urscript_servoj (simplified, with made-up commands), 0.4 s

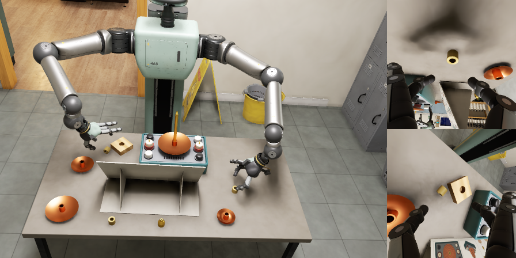R joints 101 56 -119 98 -74 37 8, 413 -280 111, -41 38 -83, -41 74 53, 87, tips 0 -57 145, 23 99 133, 0 48 147, -23 100 131. L joints 93 48 -118 64 -55 41 -67, 606 344 73, 0 -51 -86, 100 0 0, 62, tips 0 41 139, 23 -98 133, 0 -39 141, -23 -102 129. Torso joints 686. Base. Camera 1627 -4 1245, -76 9 -65, 4 99 9
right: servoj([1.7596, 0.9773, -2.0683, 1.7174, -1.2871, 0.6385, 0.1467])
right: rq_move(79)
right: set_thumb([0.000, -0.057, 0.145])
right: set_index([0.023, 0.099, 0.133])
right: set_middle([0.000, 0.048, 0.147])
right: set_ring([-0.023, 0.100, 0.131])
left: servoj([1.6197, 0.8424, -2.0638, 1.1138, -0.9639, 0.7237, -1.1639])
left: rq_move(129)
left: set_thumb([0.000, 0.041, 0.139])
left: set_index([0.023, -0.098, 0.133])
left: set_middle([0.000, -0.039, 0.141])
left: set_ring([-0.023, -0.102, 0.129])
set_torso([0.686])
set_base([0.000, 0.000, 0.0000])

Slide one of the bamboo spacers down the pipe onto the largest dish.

right: servoj([1.7188, 0.8100, -2.1849, 1.6129, -1.3066, 0.7301, 0.8990])
right: rq_move(128)
right: set_thumb([0.000, -0.044, 0.145])
right: set_index([0.023, 0.102, 0.129])
right: set_middle([0.000, 0.037, 0.147])
right: set_ring([-0.023, 0.103, 0.129])
left: servoj([1.6130, 0.8398, -2.0641, 1.1090, -0.9585, 0.7243, -1.1647])
left: rq_move(128)
left: set_index([0.023, -0.102, 0.129])
left: set_middle([0.000, -0.039, 0.140])
left: set_ring([-0.023, -0.103, 0.129])
set_torso([0.689])
